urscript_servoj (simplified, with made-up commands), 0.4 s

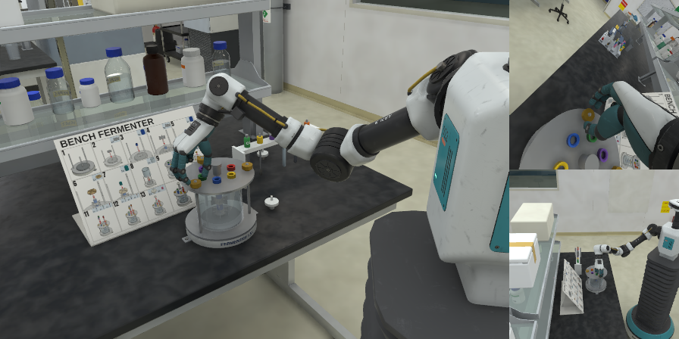R joints 39 30 83 54 -96 -40, 557 -354 203, 0 0 -100, 70 71 0, 36, tips 15 22 124, 24 72 125, 6 72 125, -10 40 66, -21 39 60. Torso joints 448. Base. Camera 216 544 710, 18 -87 -46, -98 -19 -4
servoj([0.6756, 0.5183, 1.4443, 0.9500, -1.6693, -0.7020])
rq_move(161)
set_thumb([0.015, 0.022, 0.124])
set_index([0.024, 0.072, 0.125])
set_middle([0.006, 0.072, 0.125])
set_ring([-0.010, 0.040, 0.066])
set_little([-0.021, 0.039, 0.060])
set_torso([0.448])
set_base([0.000, 0.000, 0.0000])

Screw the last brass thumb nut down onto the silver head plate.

servoj([0.6546, 0.5109, 1.4254, 0.9420, -1.6373, -0.7252])
rq_move(160)
set_thumb([0.015, 0.021, 0.124])
set_middle([0.006, 0.072, 0.126])
set_base([0.000, 0.000, -0.0002])
